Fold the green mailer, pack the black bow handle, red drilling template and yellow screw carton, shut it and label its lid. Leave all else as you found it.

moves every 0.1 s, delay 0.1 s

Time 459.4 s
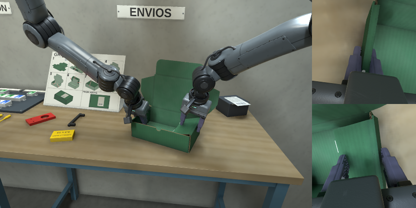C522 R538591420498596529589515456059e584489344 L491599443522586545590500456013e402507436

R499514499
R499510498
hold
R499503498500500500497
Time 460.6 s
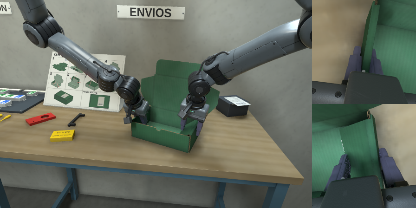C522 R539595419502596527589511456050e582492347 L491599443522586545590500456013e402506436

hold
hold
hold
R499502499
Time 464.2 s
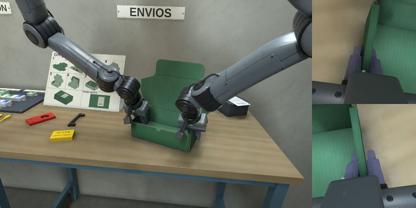C522 R544600417528586542590492456015e579495344 L491599443522586545590500456013e403507436

R497502499500501507500
R499501499500501503493
R499501499499500501494
R499501499499500500494
hold
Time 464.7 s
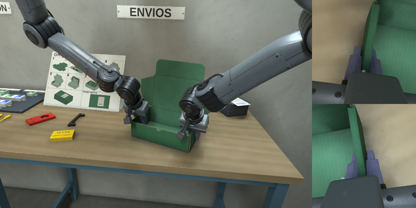C522 R544600417522586545590500456013e580495342 L491599443522586545590500456013e403507436

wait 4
R499504499500499501509 L500506499499500500509
R499506500 L500508499
R499507499 L500509499
hold
R499506499500500500509 L500511499
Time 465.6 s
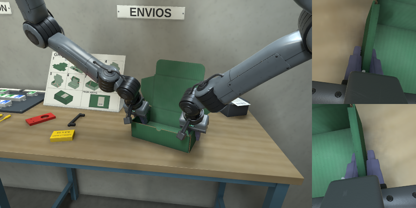C522 R544601417522586545590500456014e579495342 L491599443522586545590500456013e403507436

R499507499 L500508499
R499508500 L500508499
R499509500 L500509499
L500508499501500500509
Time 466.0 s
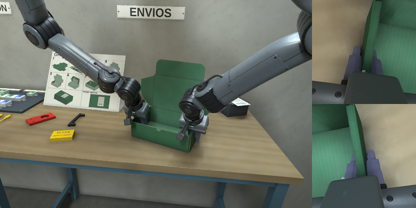C522 R544601417522587544590500456014e579495342 L491601443522587544590500456014e403507435

hold
hold
hold
R499508500501499500510 L499508499501500500510
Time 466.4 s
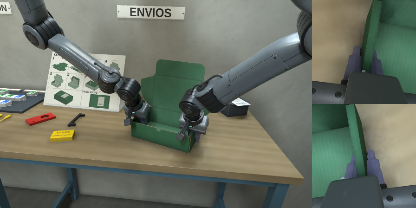C522 R544602417522587544590500456014e579495342 L491602443522587544590500456014e403507435

hold
hold
hold
hold
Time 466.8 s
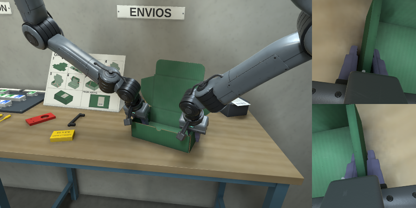C522 R543602417521587544590500456017e579495342 L491602442522588543590499456024e402508434

R500505501e497501504 L498504500
R500490501e504495504 L498490500
R501473501e512488501 L498473500
R500461501e517483499 L500460501
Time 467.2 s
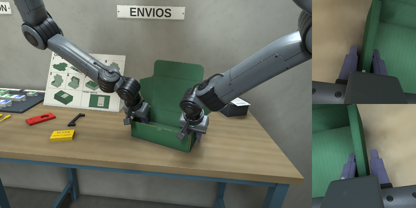C522 R543600417521588544590500456024e580494342 L491600443522588543590499456024e402507435

R501459501 L500459501500499500500
R503471498494500500500 L497472497494500500500e489502485
R507485495487500500500e507499485 L493485494488500501500e496512468
R508496496490500500500e502505486 L491496496490500501500
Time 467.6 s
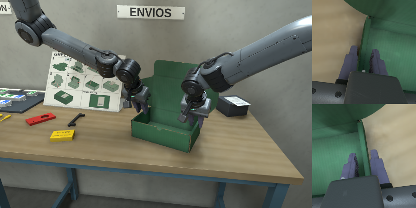C522 R543584416520589542590501456024e586488338 L490584442521589541590499456024e395506436

R505505496 L495505497
R501508499499501500500 L499508500
R500508501 L500508502
R500509501 L499508500
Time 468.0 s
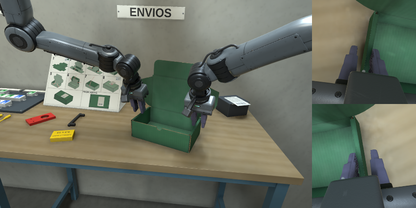C522 R545584414516593534590501456024e585489334 L488584442517593534590500456024e392509429

R501508500 L499509499
R501509500 L498509500
R501510500 L498509500
L498506500
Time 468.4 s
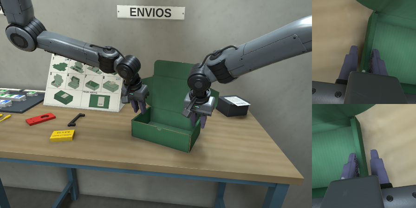C522 R545585414515593534590501456024e584489334 L488586442517593533590499456025e392509429

hold
hold
L498493500
L498487500
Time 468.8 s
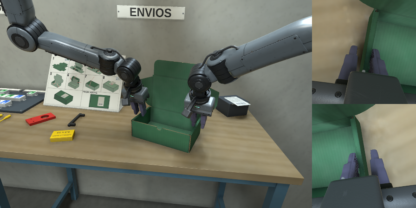C522 R545585414515593534590502456024e584490334 L488587442517593534590500456025e393509430

L497488500
L496493500
L497500499
L497505500
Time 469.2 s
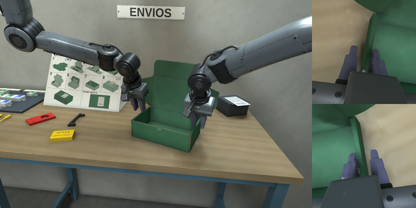C522 R545585414515593534590502456024e584490334 L487583442517593534590500456024e391509429

L498508500
L499508500
L499509499
L499511499
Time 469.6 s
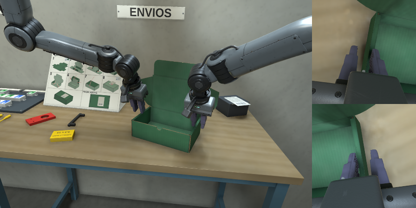C522 R545585414515593534590502456024e584489334 L487585442517593534590500456024e391509429

L499512499
hold
hold
hold
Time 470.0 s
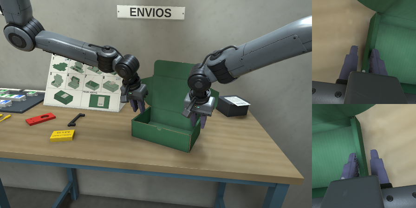C522 R545585414515593534590502456024e584489334 L487585442518593534590499456023e391509429

R501498500 L498501499500500501520
R504488500500500499500 L495493498499499501500
R520480497500500502500 L477492493497496501500
R538477494499500504500 L457497487495494500500
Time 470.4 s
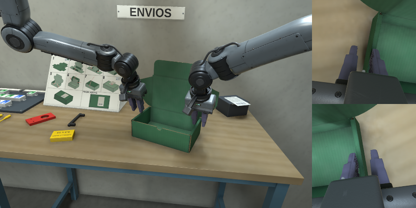C522 R546582413515593534590502456024e585489333 L485583443516593533590499457031e390510428

R545478491498500505500 L447503482494493499500e473494460
R544479491499500506500 L446504483494492499500e477493461
R546480492499500506500 L446504485494492499500e483493461
R543481493498500506500 L447504484493493499500e487493463
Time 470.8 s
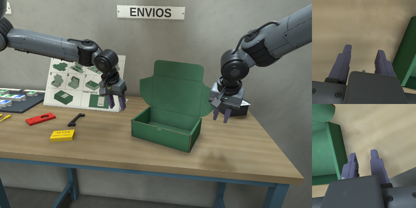C522 R562572401508593536589510456024e594472320 L461583446510596526595499468043e373508417

R525488496499500504500 L446503484493493499500e489492469
R507497499 L446503484494492500500
L445504483494492500500
R500501500 L447505484493492499500
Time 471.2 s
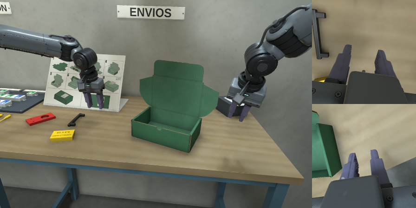C522 R570567396503593537589515456024e597459314 L436585450505598517598499479043e361504406

L449508486493493499500
L453513488495494500500
L469523494497496500500
L486530501
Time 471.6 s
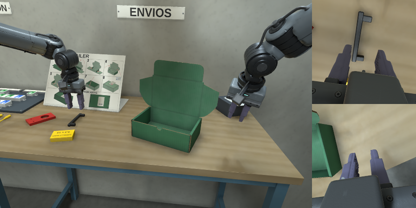C522 R570568396503593537589514456024e597459314 L414590454501600509599500489043e353498403

L497521503
L499507501
hold
hold
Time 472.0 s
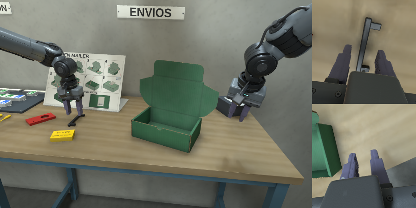C522 R570568396503593537589514456024e597459314 L412597455501600509599500490043e354499404

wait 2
L501500501
hold
L501501500
hold
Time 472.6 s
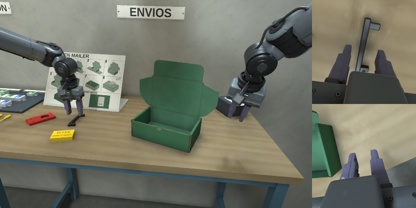C522 R570568396503593537589514456024e597459314 L413597455501600509599500490043e355499404

hold
hold
L500508500
L499516500
L499517499
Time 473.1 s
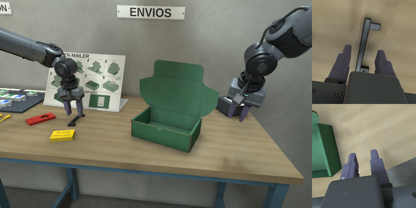C522 R570568396503593537589514456024e597459314 L413598455501600509599500490043e355500404

L499514499
L499508500
hold
L500500500
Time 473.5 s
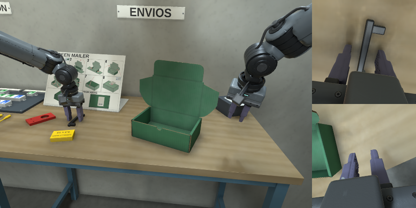C522 R570568396503593537589514456024e597459314 L412604455501600509599500489043e357501404

hold
L500500500500500500460
L500500500500500500460
L500500500500500500460
L500500500
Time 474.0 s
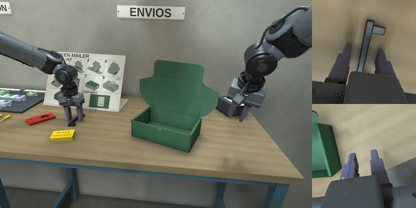C522 R570568396503593537589514456024e597459314 L412604455501600509599500489043e357501404

L500500500500500500460
hold
hold
hold
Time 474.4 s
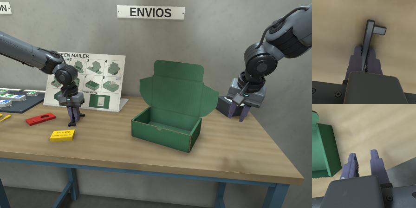C522 R570568396503593537589514456024e597459314 L412604455501600509599500489011e357501404

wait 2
L500476500e491493498
L502453501
L511449503500501500500
L525456505499502500500
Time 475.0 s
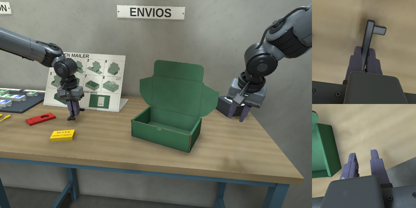C522 R570568396503593537589514456024e597459314 L413594455501600509599500490011e353498405

L539472508499503500500
L549487512500505500500
L555496512500506500500
L555499512500505500500
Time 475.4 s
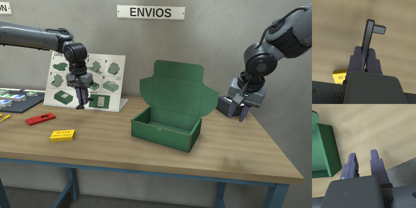C522 R570568396503593537589514456024e597459314 L428581451502600509599500485011e363505406

L555500512500505500500
L555501512500506500500
L554501512500506500500
L554500512500505500500
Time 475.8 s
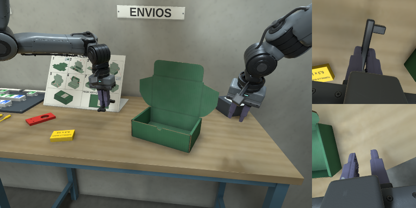C522 R570568396503593537589514456024e597459314 L453581446502600509597500476011e383514408

L554500512500505500500e545509512
L555500512500505500500e542506507
L554500511500505499500e532502515
L553500512500506499500e524498526
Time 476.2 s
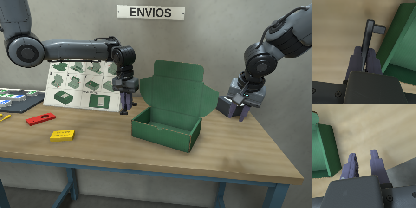C522 R570568396503593537589514456024e597459314 L477581440502600508595500468011e404518406

L553500512500506500500e525494531
L555500511500505500500
L554500512500505499500
L549500511500505499500
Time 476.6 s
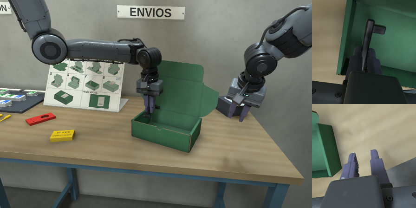C522 R570568396503593537589514456024e597459314 L502582434503600508592501460011e421516413

L530499507
L510499502501501500500
hold
hold
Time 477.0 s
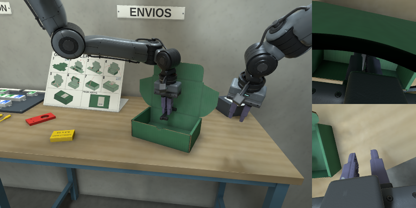C522 R570568396503593537589514456024e597459314 L516581431503600508590500456011e432512416

L502516499
L502533498
L500537499
L499535500500500499500
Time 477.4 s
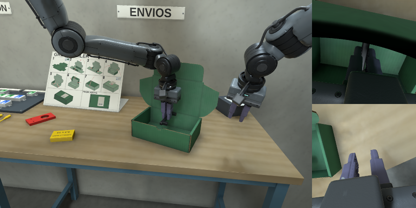C522 R570568396503593537589514456024e597459314 L516589430503600508590501456011e432511419

L500531500
L500525499
L500513500
hold
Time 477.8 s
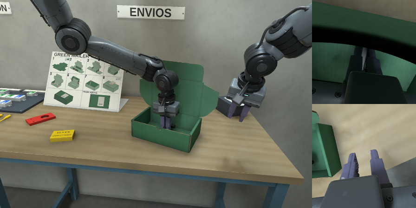C522 R570568396503593537589514456024e597459314 L516603430504600508590500456011e435509421

hold
L499502500500500500515
hold
hold
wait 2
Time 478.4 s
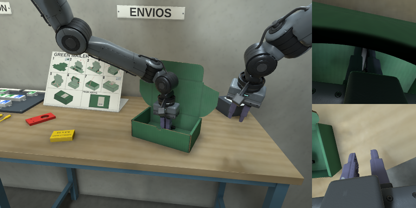C522 R570568396503593537589514456024e597459314 L516603430504600508590500456015e435509421

hold
L500497500e499499503
L500481500e494501500
L500463500e492504494
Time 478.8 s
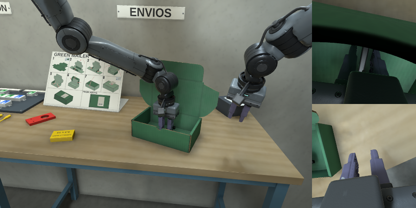C522 R570568396503593537589514456024e597459314 L515602430504600508590500456026e435509422

L500452499e496506488
L500451500
L500470501
hold
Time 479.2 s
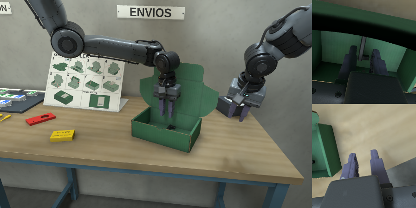C522 R570568396503593537589514456024e597459314 L516582430505600508590499456026e432512418

L499499500
hold
L496500499500500500540
L475499498500501500540
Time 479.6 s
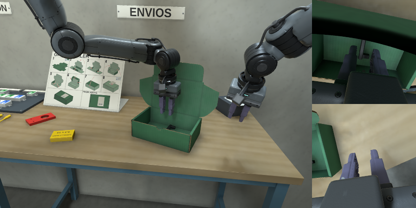C522 R570568396503593537589514456024e597459314 L515581431504600508590500456026e432512417

L452499498500503500540
L441499497500504500540
L441498497500504500540e472509470
L443499495500503501532e479509461
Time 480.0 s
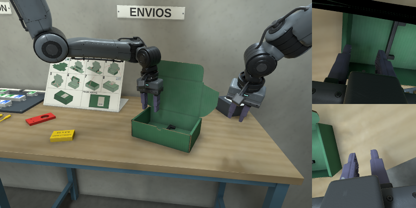C522 R570568396503593537589514456024e597459314 L496581439505600508588499452052e419516414

L442500493500503501500e484508455
L442501488500503500500e484504456
L444502485500504500500e483501458
L446503482500504501500e482498460
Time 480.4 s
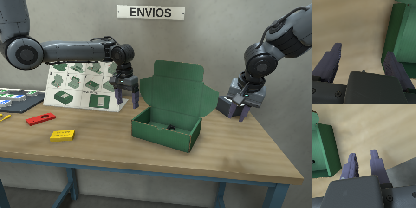C522 R570568396503593537589514456024e597459314 L471581446505600507585499447076e403519401

L446504479500503501500e479495465
L446504479500503500500e479493467
L446503479500503500500e477491470
L446503479500503501500
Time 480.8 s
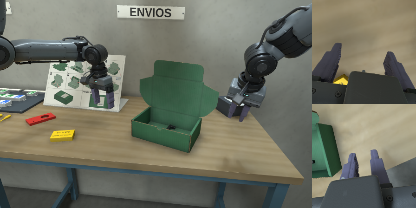C522 R570568396503593537589514456024e597459314 L445582448506600507582499443076e388517390

L446504479500504501500e459483479
L446504479500504500500e457478480
L446504479500503500500
L447503479500503500500
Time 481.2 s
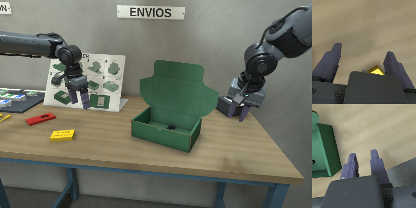C522 R570568396503593537589514456024e597459314 L419584450505600507579500438076e368510387

L447503478500503500500
L446504479500503500500
L446504479500504500500
L447507480500504500500
